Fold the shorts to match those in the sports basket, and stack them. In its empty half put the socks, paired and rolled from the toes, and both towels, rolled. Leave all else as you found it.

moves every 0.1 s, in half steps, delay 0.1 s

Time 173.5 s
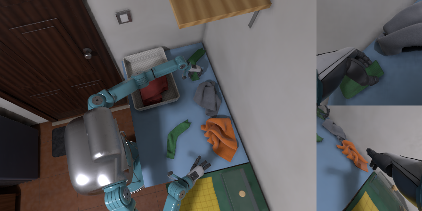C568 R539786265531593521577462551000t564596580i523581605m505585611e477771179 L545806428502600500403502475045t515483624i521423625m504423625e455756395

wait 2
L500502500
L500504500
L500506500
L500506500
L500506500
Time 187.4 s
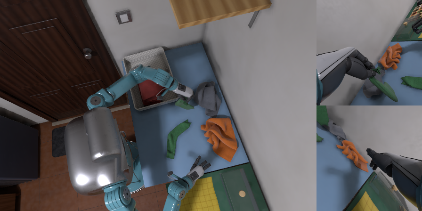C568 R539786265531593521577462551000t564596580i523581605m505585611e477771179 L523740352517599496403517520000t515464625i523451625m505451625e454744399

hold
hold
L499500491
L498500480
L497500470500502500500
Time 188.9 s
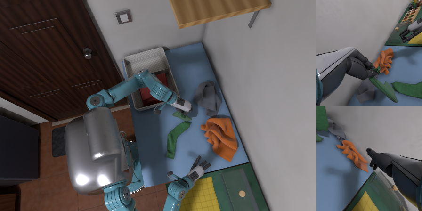C568 R539786265531593521577462551000t564596580i523581605m505585611e477771179 L519740333514599497404514523000t515464625i523451625m505451625e462743389

L488524477499504502500
L490530478501504503500
L490532480
L490534480499502502500
L487532481499502502500
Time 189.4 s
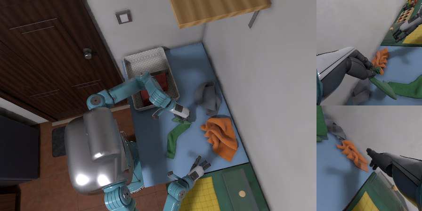C568 R539786265531593521577462551000t564596580i523581605m505585611e477771179 L517747328512599497404513526000t515464625i523451625m505451625e463746388

L487528481
L488528479
L490528480501500503500
L488528479
L487528481
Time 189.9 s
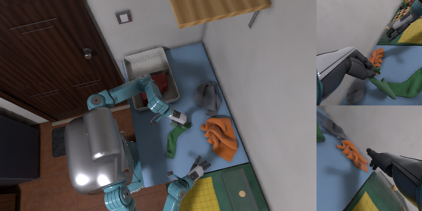C568 R539786265531593521577462551000t564596580i523581605m505585611e477771179 L513756322510599497404511526000t515464625i523451625m505451625e463752386

L487528481
L487530481499500502500
L487530481
L487528481501500503500
L488528484
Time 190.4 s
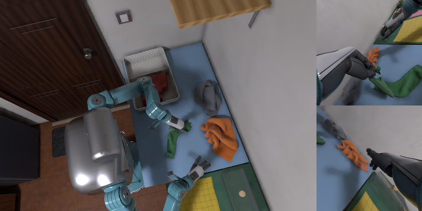C568 R539786265531593521577462551000t564596580i523581605m505585611e477771179 L510763317510599497404510526000t515464625i523451625m505451625e463755384

L490522486
L491516489
L496508494
hold
hold
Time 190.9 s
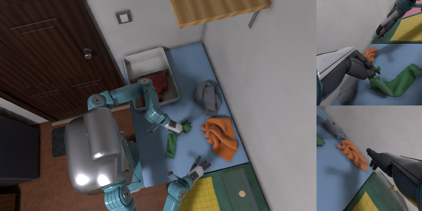C568 R539786266531593521577462551000t564596580i523581605m505585611e477771179 L508767315509600498404509526000t515464625i523451625m505451625e463758383

L500500500
hold
L498504499e501496504
L492510498
L487516494501500503500
L482524490
L481528488501498503500
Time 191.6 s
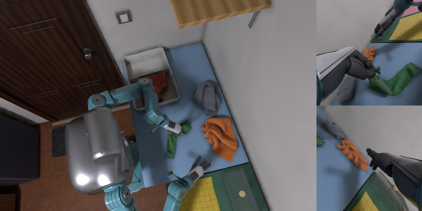C568 R539786266531593521577462551000t564596580i523581605m505585611e477771179 L506769314508600498404508526000t515464625i523451625m505451625e462759383

L481530488
L481530486499498504500
L483530486501498504500
L485530487501498503500
L486528485501498503500
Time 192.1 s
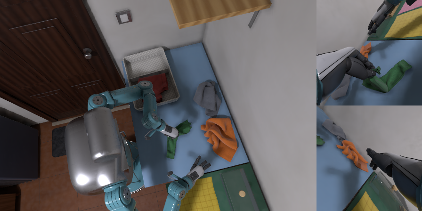C568 R539786265531593521577462551000t564596580i523581605m505585611e477771178 L501778310506600499403506524000t515464625i523451625m505451625e461764381

L487530483
L490530484499496502500
L491530482499496502500
L493530481501496503500e502506488
L494532479501496503500e507492492
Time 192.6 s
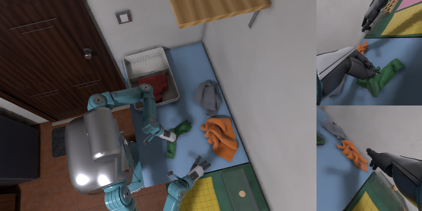C568 R539786266531593521577462551000t564596580i523581605m505585611e477771179 L498785306504600499402504522000t515464625i523451625m505451625e461768378

L495530477499494502500e511484493
L495528477499496502500e513482492
L497528476501496503500e511488487
L499528477501496503500e507502479
L497528476499496502500e504512476
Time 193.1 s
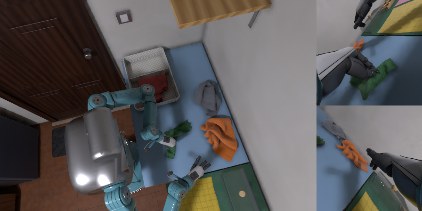C568 R539786265531593521577462551000t564596580i523581605m505585611e477771179 L497794299501600500401501517000t515464625i523451625m505451625e464765374

L497528476499496502500
L500524473
L500524473500498500500
L501524471499498502500
L502520473499498502500
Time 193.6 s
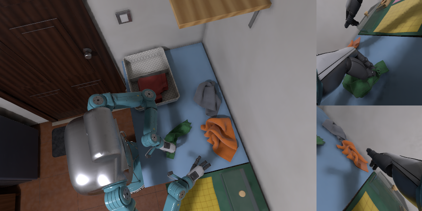C568 R539786266531593521577462551000t564596580i523581605m505585611e477771179 L497801292500600500401500515000t515464625i523451625m505451625e465769367

L502516480500498500500
L500510487500498500500
hold
hold
L500500500
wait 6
L501504498
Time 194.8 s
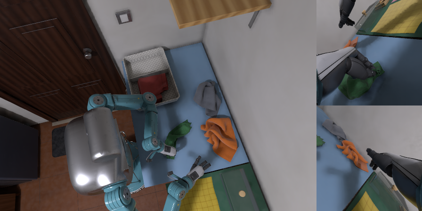C568 R539786265531593521577462551000t564596580i523581605m505585611e477771179 L497803289500600500401500513000t515464625i523451625m505451625e465770364

L499506496
L498508493
L498508493
L500508494
L500506494501500498500
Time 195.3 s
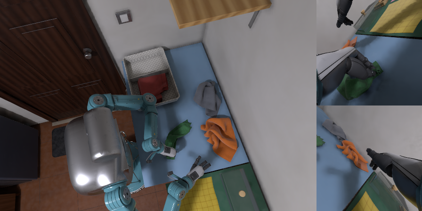C568 R539786265531593521577462551000t564596580i523581605m505585611e477771179 L497805288499600500401500513000t515464625i523451625m505451625e465771363

hold
hold
hold
Lt503472488i496518491m499507496
Lt502486494i498504497m499496499
Lt501509499i500483501m499481501
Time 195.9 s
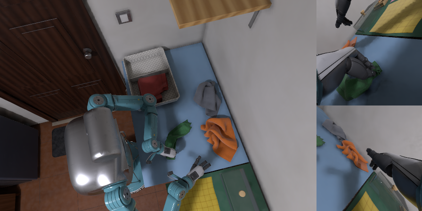C568 R539786265531593521577462551000t564596580i523581605m505585611e477771179 L497805287500600500401500513000t514463625i522450626m504450625e465771362

Lt501523500i499472500m500471501
Lt501526500i499473499m500475500
Lt500518500i499482499m500485500
Lt500506500i499494500
Li500499500
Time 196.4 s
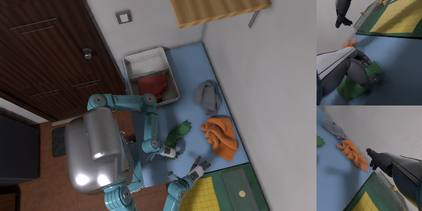C568 R539786265531593521577462551000t564596580i523581605m505585611e477771179 L497805287500600500401500513051t515487625i521420625m504420626e465771362

Lt500499500
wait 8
L500498500
hold
L500496500
hold
L500498500
